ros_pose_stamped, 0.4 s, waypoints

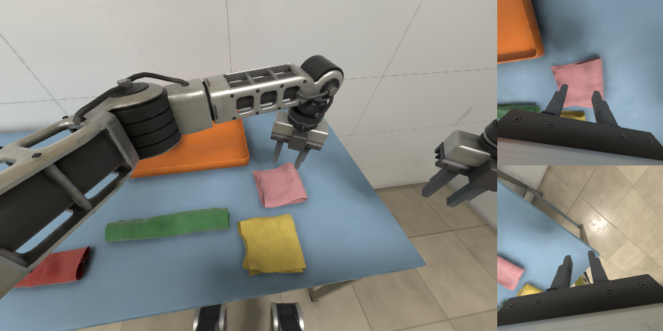R 318 -370 130, 0 0 -100, -52 -85 0, 30. L 450 -97 86, 0 12 -99, -22 -97 -11, 46. Base. Head 0 49. Camera 118 0 443, 66 0 -75, 0 -100 0
right_pose: {position: {x: 0.3181, y: -0.3697, z: 0.1301}, orientation: {x: 0.963, y: -0.271, z: 0.000, w: 0.002}}
right_gripper: {position: 0.0303}
left_pose: {position: {x: 0.4495, y: -0.0972, z: 0.0858}, orientation: {x: -0.992, y: 0.110, z: 0.006, w: 0.058}}
left_gripper: {position: 0.0460}
base: {forward: 0.0000, left: 0.0000, turn_left: 0.000}
head: {pan: 0.000, tilt: 0.849}

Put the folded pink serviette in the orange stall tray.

right_pose: {position: {x: 0.3182, y: -0.3695, z: 0.1302}, orientation: {x: 0.963, y: -0.271, z: 0.000, w: 0.002}}
left_pose: {position: {x: 0.4423, y: -0.1225, z: 0.0721}, orientation: {x: -0.999, y: -0.021, z: 0.003, w: 0.027}}
base: {forward: -0.0001, left: 0.0000, turn_left: 0.000}
head: {pan: -0.001, tilt: 0.850}
